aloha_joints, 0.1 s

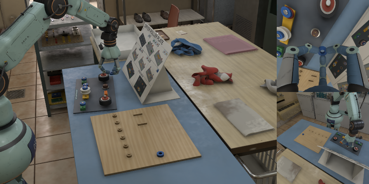R joints -36 49 72 -2 56 44, 501 368 954, -1 0 -100, 99 -12 -1, 20, tips 0 -19 133, 16 9 133, -15 8 133. Torso joints 322. Base. Camera 260 -1212 1685, 20 86 -47, 97 -25 -4
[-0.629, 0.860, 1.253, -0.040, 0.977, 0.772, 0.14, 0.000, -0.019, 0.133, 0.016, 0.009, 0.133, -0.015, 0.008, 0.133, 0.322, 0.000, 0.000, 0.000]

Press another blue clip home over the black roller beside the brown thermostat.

[-0.706, 0.927, 1.134, -0.043, 1.031, 0.848, 0.04, 0.000, -0.011, 0.128, 0.005, 0.003, 0.125, -0.004, 0.001, 0.125, 0.321, 0.000, 0.000, 0.000]
